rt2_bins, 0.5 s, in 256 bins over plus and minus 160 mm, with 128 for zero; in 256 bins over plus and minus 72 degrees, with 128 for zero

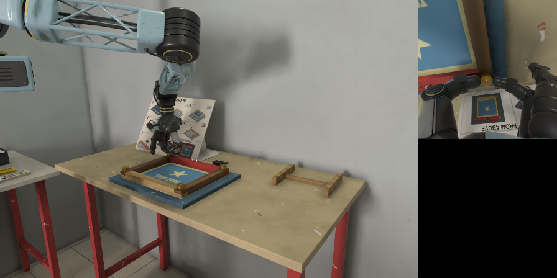R 647 236 50, 0 0 -100, -16 99 0, 22, tips 0 -25 157, 30 95 176, 0 20 160, -30 95 177. Camera 168 -948 433, 48 84 -25, 86 -50 -2

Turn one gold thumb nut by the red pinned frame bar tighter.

0 128 128 128 128 129 204 198 128 125 129 128 149 115 128 133 128 128 148 115
